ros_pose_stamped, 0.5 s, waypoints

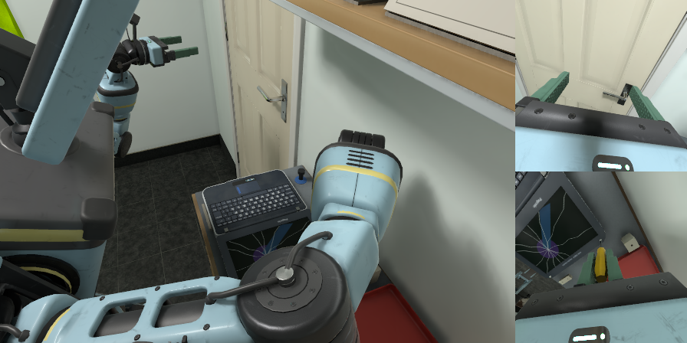R 579 -150 143, 0 2 -100, 91 -40 0, 19. L 409 506 355, 97 24 -7, 24 -97 -2, 110. Base. Camera 290 -484 663, 24 72 -65, 94 -35 -3
right_pose: {position: {x: 0.5791, y: -0.1497, z: 0.1425}, orientation: {x: -0.838, y: -0.546, z: -0.006, w: 0.006}}
right_gripper: {position: 0.0187}
left_pose: {position: {x: 0.4091, y: 0.5056, z: 0.3550}, orientation: {x: -0.727, y: -0.080, z: -0.676, w: 0.091}}
left_gripper: {position: 0.1100}
base: {forward: 0.0000, left: 0.0000, turn_left: 0.000}

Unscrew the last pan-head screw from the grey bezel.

right_pose: {position: {x: 0.5797, y: -0.1512, z: 0.1427}, orientation: {x: -1.000, y: -0.007, z: -0.003, w: 0.008}}
right_gripper: {position: 0.0004}
left_pose: {position: {x: 0.4091, y: 0.5057, z: 0.3551}, orientation: {x: -0.727, y: -0.080, z: -0.676, w: 0.092}}
base: {forward: -0.0001, left: -0.0002, turn_left: 0.000}
